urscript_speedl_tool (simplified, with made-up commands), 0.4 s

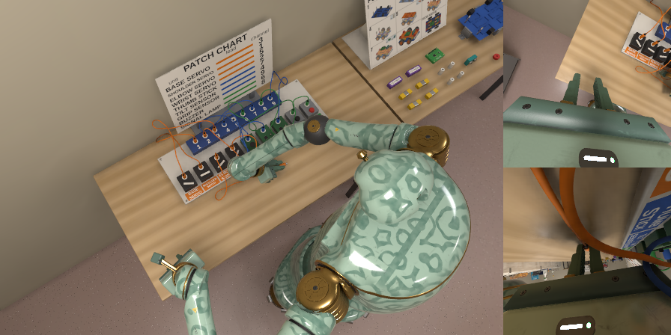R 122 1397 540, 69 65 31, -39 -2 92, 10. L -201 1163 154, -36 87 35, 70 0 72, 26. Base. Camera 1412, 1 93 36, 100 -1 0

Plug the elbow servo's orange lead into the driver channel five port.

right: speedl(in_tool([-0.035, 0.004, -0.030, -0.02, 0.06, 0.01]), a=5)
right: rq_move(255)
left: speedl(in_tool([0.000, 0.000, 0.000, 0.00, 0.00, 0.00]), a=5)
left: rq_move(195)
set_base([0.000, 0.000, 0.000])
